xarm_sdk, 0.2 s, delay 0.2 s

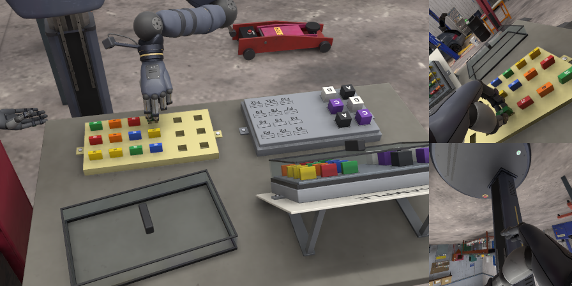R 60 -171 684, 5 98 20, -58 19 -80, 96, tips 15 -12 123, 21 106 124, 4 106 125, -13 107 122, -28 104 102. L 428 177 915, 4 -1 -100, -99 12 -4, 4, tips 15 -38 124, 24 -57 125, 6 -57 125, -10 -40 63, -21 -39 57. Base. Camera 1305 79 1666, -68 21 -70, 29 96 0
right.set_servo_cartesian([59.9, -171.1, 683.5, -75.9, 34.9, 5.4])
right.set_gripper_position(850)
right.move_thumb(15.0, -12.0, 123.1)
right.move_index(21.1, 105.7, 124.2)
right.move_middle(4.0, 106.3, 125.3)
right.move_ring(-12.5, 106.7, 121.6)
right.move_little(-28.2, 104.4, 102.2)
left.set_servo_cartesian([427.8, 177.4, 915.0, -177.6, -0.4, -96.6])
left.set_gripper_position(38)
left.move_thumb(15.3, -37.8, 123.9)
left.move_index(23.7, -57.4, 124.8)
left.move_middle(6.4, -56.9, 124.7)
left.move_ring(-9.8, -40.3, 63.3)
left.move_little(-21.0, -39.0, 57.1)
base.move(0.0, 0.0, 0.0)

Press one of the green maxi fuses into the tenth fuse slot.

right.set_servo_cartesian([59.8, -171.2, 683.5, -75.9, 34.9, 5.4])
left.set_servo_cartesian([432.8, 215.2, 972.4, -181.2, -4.0, -96.5])
left.set_gripper_position(0)
left.move_thumb(17.3, -60.8, 114.8)
left.move_index(21.2, -46.6, 120.4)
left.move_middle(5.2, -46.1, 119.3)
left.move_ring(-9.8, -40.2, 58.7)
left.move_little(-20.7, -39.0, 53.7)
